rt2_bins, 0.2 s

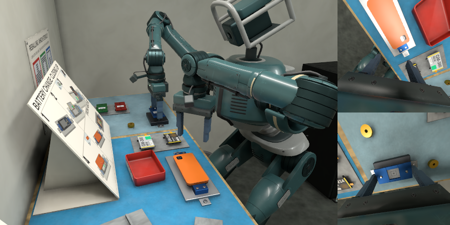R 307 -199 42, 0 -1 -100, -26 -96 1, 93. L 347 105 81, 1 0 -100, 53 -85 0, 70. Base. Camera 755 670 442, -46 -80 -39, -86 50 -1

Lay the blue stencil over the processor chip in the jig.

0 128 128 125 128 128 128 51 128 128 128 128 128 128 93 128 128 128
